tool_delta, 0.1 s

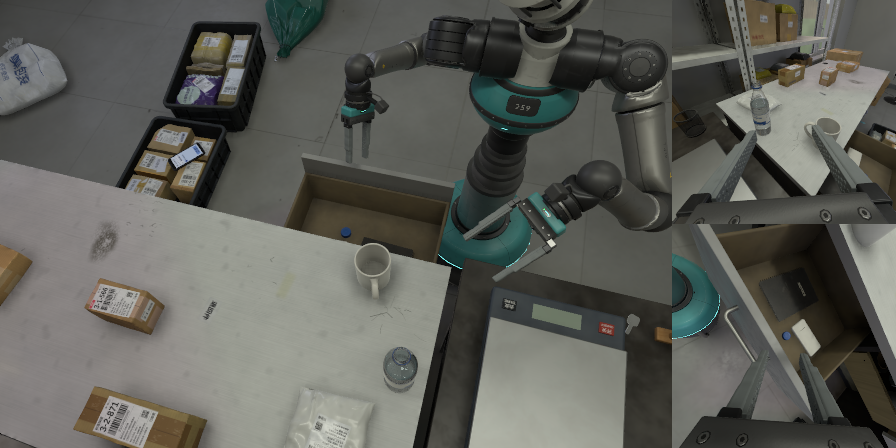R -40 1043 766, -7 86 -51, -76 -38 -53, 44. L 195 816 361, -82 40 -40, -47 -9 88, 80. Camera 1274, -8 88 47, 100 9 0

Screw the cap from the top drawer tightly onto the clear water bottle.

R509527514507489524500 L490485536505502501500
